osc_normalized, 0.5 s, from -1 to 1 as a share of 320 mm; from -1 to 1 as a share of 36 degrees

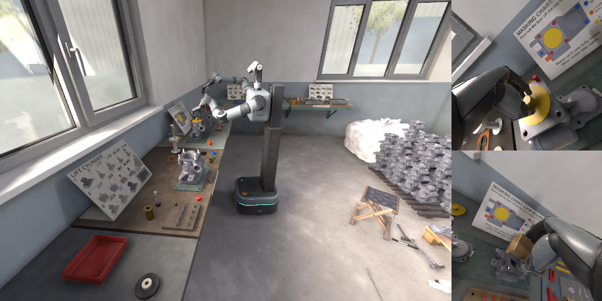R 519 -360 379, 0 -1 -100, 94 -34 0, 42, tips 16 14 124, 26 73 124, 6 73 124, -15 73 120. L 610 -93 209, 6 1 -100, -99 16 -5, 21, tips 17 -26 124, 25 -64 124, 6 -63 125, -14 -42 57. Base. Camera 397 1685 722, -3 -90 -44, -100 4 -1

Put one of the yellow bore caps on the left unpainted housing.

[0.000, 0.000, 0.000, 0.000, 0.000, 0.000, 0.43, 0.000, 0.000, 0.000, 0.000, 0.000, 0.000, 0.000, 0.000, 0.000, 0.000, 0.000, 0.000, -0.009, 0.029, 0.158, 0.000, -0.002, 0.065, 0.20, 0.000, 0.018, 0.000, 0.004, -0.025, 0.001, 0.000, -0.030, 0.000, 0.000, 0.007, 0.031, 0.000, 0.000, 0.000]
